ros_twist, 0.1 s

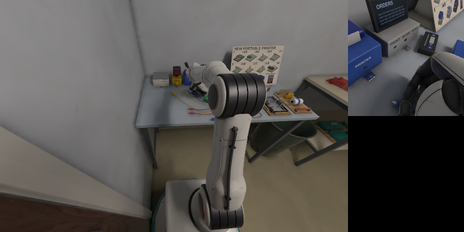R 774 -44 14, 33 27 -90, 36 -92 -14, 0, tips 25 53 154, 26 80 157, 9 61 106, -14 57 94, -30 56 84. Base. Camera 21 152 562, 68 -4 -73, -5 -100 0

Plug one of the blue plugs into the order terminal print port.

twist: {linear: {x: 0.000, y: 0.000, z: 0.000}, angular: {x: 0.00, y: 0.00, z: 0.00}}
gripper: {position: 0.000}
thumb: {thumb_x: 0.000, thumb_y: 0.000, thumb_z: 0.000}
index: {index_x: -0.011, index_y: 0.000, index_z: 0.000}
middle: {middle_x: 0.000, middle_y: 0.000, middle_z: 0.000}
ring: {ring_x: 0.000, ring_y: 0.000, ring_z: 0.000}
little: {little_x: 0.000, little_y: 0.000, little_z: 0.000}
cmd_vel: {linear: {x: 0.000, y: 0.000}, angular: {z: 0.00}}
